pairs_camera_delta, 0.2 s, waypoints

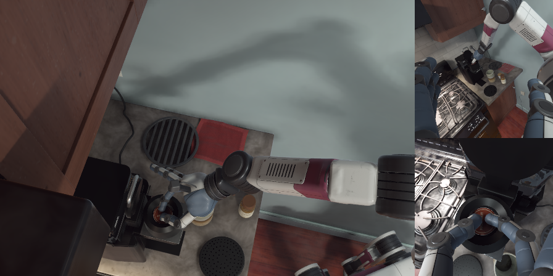R -97 167 1018, -74 42 53, -21 -89 41, 3, tips 0 -12 144, 23 102 130, 0 9 145, -23 102 130. L 412 387 600, -63 -62 47, 76 -33 57, 126, tips 0 76 145, 23 -74 147, 0 -74 147, -23 -74 147. Camera 1272, 2 -43 -90

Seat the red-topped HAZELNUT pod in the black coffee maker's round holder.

R: position x=+0 y=+0 z=+3 rotation rx=+0.4 ry=+1.0 rz=-0.4 grip=+9 thumb thumb_x=+0 thumb_y=-5 thumb_z=+2 index index_x=+0 index_y=+0 index_z=+0 middle middle_x=+0 middle_y=+4 middle_z=+3 ring ring_x=+0 ring_y=+0 ring_z=+0 | L: position x=-3 y=-1 z=+0 rotation rx=-0.1 ry=+0.1 rz=+0.0
